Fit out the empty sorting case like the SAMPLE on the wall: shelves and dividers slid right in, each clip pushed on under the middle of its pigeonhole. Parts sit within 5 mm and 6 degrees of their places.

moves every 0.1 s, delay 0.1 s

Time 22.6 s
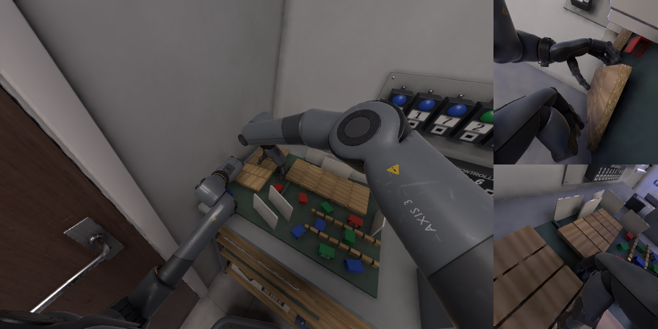C542 R526623381473595518589532468080t517498624i528595625m506595625r483595621e547534303 L490621375496575566443552437000t524456581i523453624m506456575r487460567e433624257 E508542

R500502500 L500508500
L500505500
L500504500
Rm500501500
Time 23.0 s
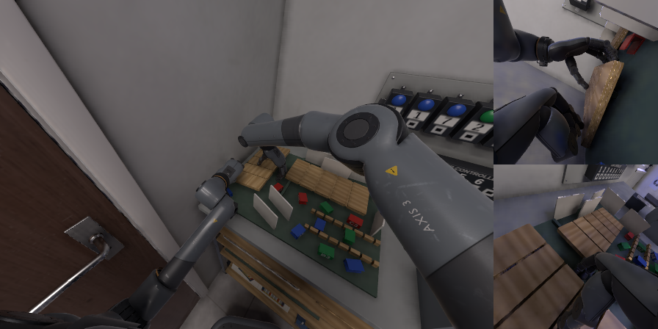C542 R526623381473595519590531468080t517498624i528595625m506594624r483595621e548535303 L490623375497575566443553437000t524456580i524452624m506456575r487460567e433624256 E508542

hold
Rm500502500
hold
L500505500
Rm500502501 L500506501
L500507501
R500502501m500502501 L500508501i500502499
R500502501500500501500
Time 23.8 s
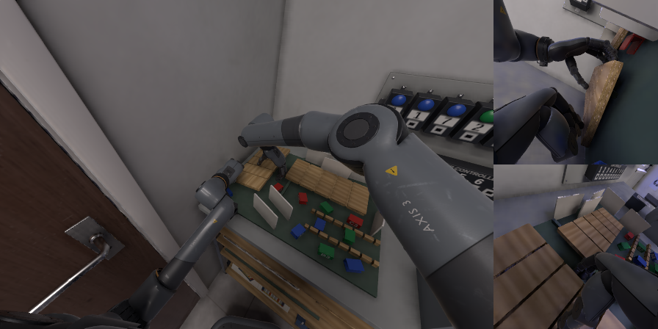C542 R526623382473595519590531468080t517498624i528595625m506594625r483595621e548535303 L490624375497575567443553437000t524456580i524452624m506456575r487460567e433624256 E508542

Rm500503500 Li500503499
Li500501500
Li500502499
R499503502 L501508501i500503499
